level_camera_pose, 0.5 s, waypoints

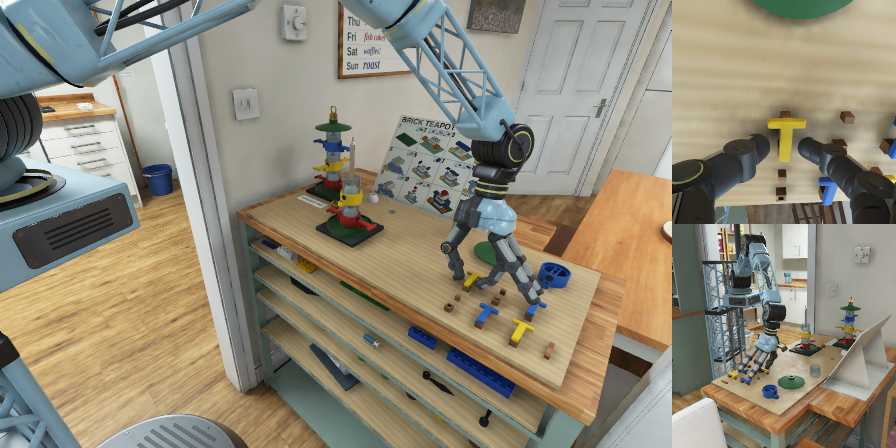R 297 430 559, -8 97 -21, 72 -8 -69, 26, tips 0 -26 175, 30 119 162, 0 24 178, -30 125 157. Camera 471, 0 48 88, 100 -1 0
R574607390492597479572492431026t500500500i500500500m500500500r500500500

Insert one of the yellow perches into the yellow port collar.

R574607390492598479572492431000t500526494i500506494m500480494
